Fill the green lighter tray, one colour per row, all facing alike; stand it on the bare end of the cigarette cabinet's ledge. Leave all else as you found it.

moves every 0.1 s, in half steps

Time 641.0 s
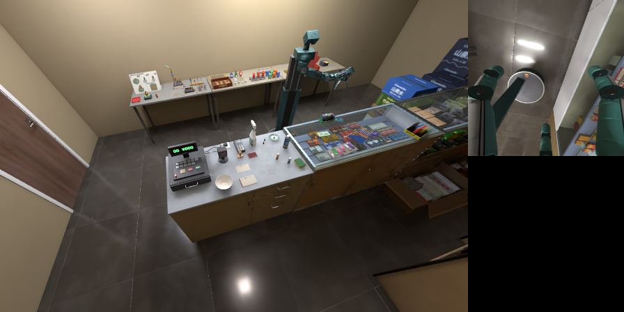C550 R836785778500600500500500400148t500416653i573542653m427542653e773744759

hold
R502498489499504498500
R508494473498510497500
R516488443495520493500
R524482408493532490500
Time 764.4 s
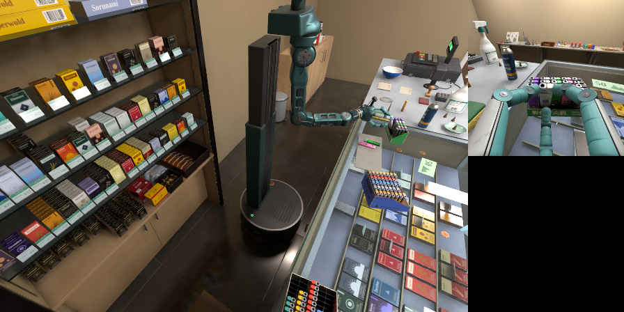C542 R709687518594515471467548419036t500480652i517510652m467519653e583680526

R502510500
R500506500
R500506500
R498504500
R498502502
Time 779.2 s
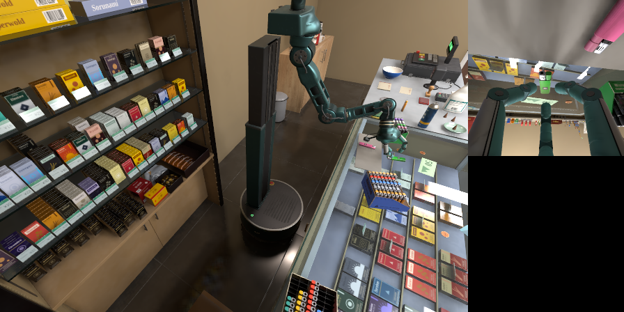C542 R691700462550585484567474569036t500473652i523513652m477513652e617668508

R502540500
R500528500502500502500
R498514502
hold
hold
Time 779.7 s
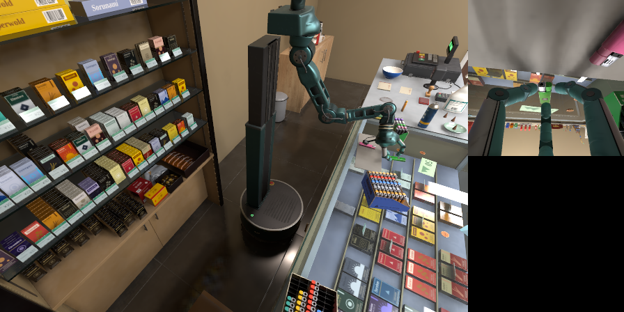C542 R691705462548586485568475569035t500475652i523513652m477513652e617668508

R500504500t500498501
Rt500501501i498499501m501499501
Rt500503501i496498501m503498501
Rt500504500i496498500m504498500
Rt500505500i495497500m505497500
Rt500504501i496498500m505497500
Rt500503499i494497498m505497498
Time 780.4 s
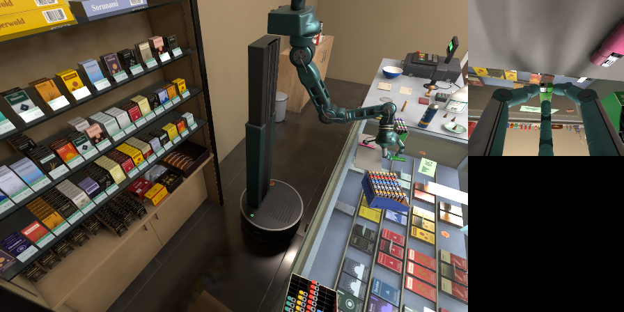C542 R691705462548586485568475569025t500479653i519511653m482510653e617668508

Rt500511494i483490490m515491491
Rt500518490i475486484m521488486
Rt500513493i481489489m513493492
Rt500508496i489493494m498501501
Rt500505498i491495496m490506507
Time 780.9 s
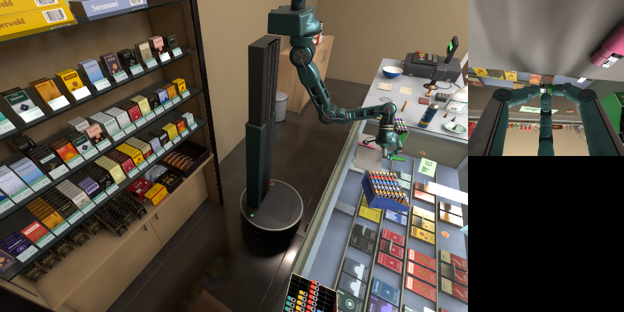C542 R691705462548587485568475569010t500481651i517510652m499501643e617668508

Rt500506498m491505506
Rt500507497i490494495m496502502
R500498500
R502484500498500496500
R506466503499500488500m501499500
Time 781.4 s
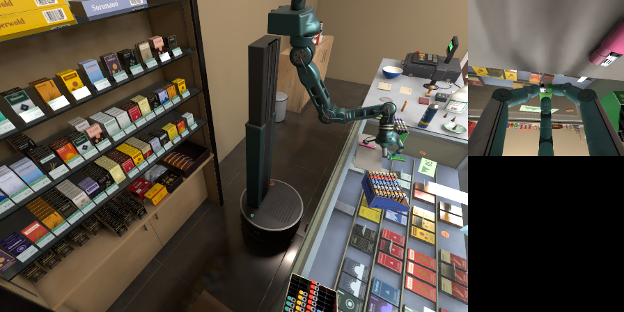C542 R692704462549586485567474569017t500480652i517510652m491505648e617668508

R524444523505502470500t500508497i489494495
R544428543513504455500m501499499
R556424560522506446500
R561424571528506445500
R558424579536506446500t500510495i487492493m502499499
